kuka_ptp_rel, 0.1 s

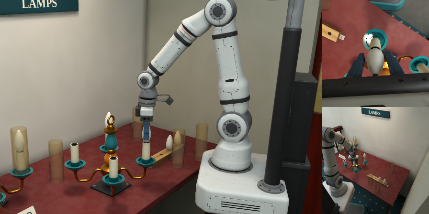R joints 9 7 136 0 38 -20, 396 -54 227, 0 0 -100, -18 98 0, 45. Torso joints 517. Camera 92 1384 809, 16 -94 -30, -98 -18 4

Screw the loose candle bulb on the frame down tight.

PTP_REL {A1 -0.12, A2 -0.15, A3 0.08, A4 0.02, A5 0.09, A6 -11.88}
